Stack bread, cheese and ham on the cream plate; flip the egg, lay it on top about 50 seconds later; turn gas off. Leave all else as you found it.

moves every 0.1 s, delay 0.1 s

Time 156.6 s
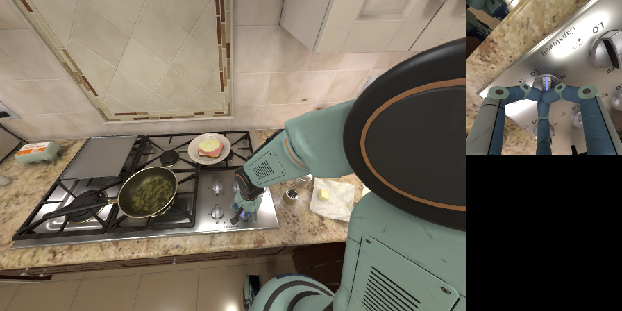C550 R511656307500600501462500592000t500489632i508501626m495502626e535519268 E505550

R501507504499549499500
R502506504499550499500
R502506503500550499500
R502507504500550500500
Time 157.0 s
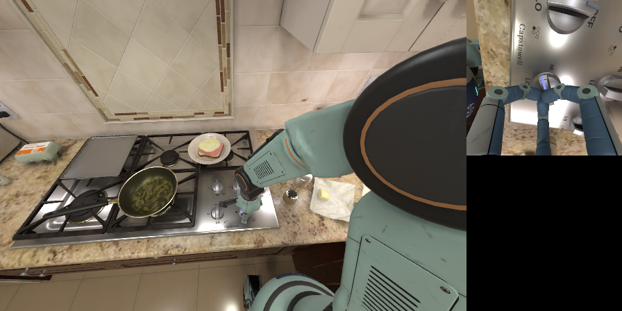C550 R512656307500600500533500594001t500488632i507500626m495501626e536519269 E505550

R501506504500549500500
R501506504500551500500
R501506505500548500500
R501506506499538500500
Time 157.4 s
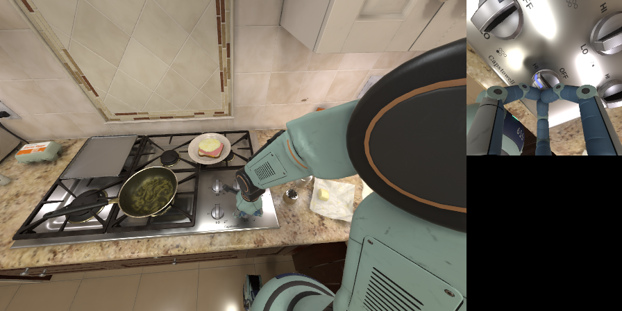C550 R512656306500600501588500548001t500487632i507499626m495500626e536519268 E505550

R502506506499528500500
R502506507500524500500
R503506507500521500500
R504506507499513500500
